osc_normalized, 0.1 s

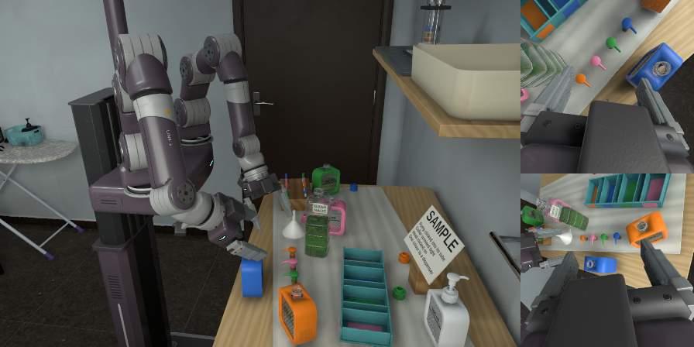R 369 -351 284, 53 54 -65, 35 -84 -41, 94. L 375 -96 175, 38 -33 -86, -77 -63 -10, 94. Base. Camera 518 -1069 742, -16 90 -40, 99 17 -3

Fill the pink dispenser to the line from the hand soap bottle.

[0.000, 0.000, 0.000, 0.000, 0.000, 0.000, -1.00, 0.030, 0.045, 0.004, -0.045, -0.046, 0.089, -0.99, 0.000, 0.000, 0.000]
